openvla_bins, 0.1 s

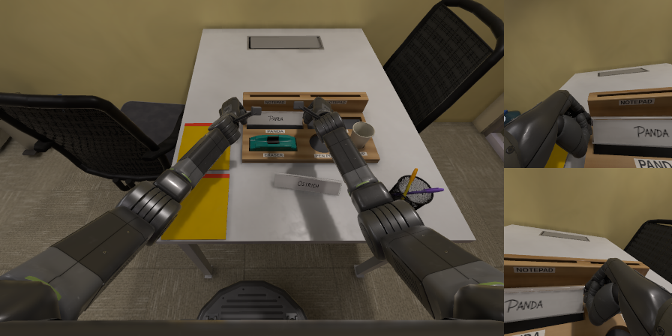R 192 -192 851, -29 8 95, 46 -86 21, 0, tips 21 44 81, 17 47 124, 6 43 75, -10 40 67, -22 38 60. L -25 -194 851, 39 4 92, 36 91 -20, 0, tips 21 -44 80, 17 -50 125, 6 -44 74, -10 -40 66, -22 -38 59. Base. Head 0 54. Camera 657, 0 -56 -83

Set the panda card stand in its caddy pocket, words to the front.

128 128 128 128 128 128 0 128 128 128 128 128 128 128 128 128 128 128 128 128 128 128 128 128 128 128 128 128 0 128 128 128 128 129 127 128 128 128 128 128 128 128 128 128 128 128 128 128 128
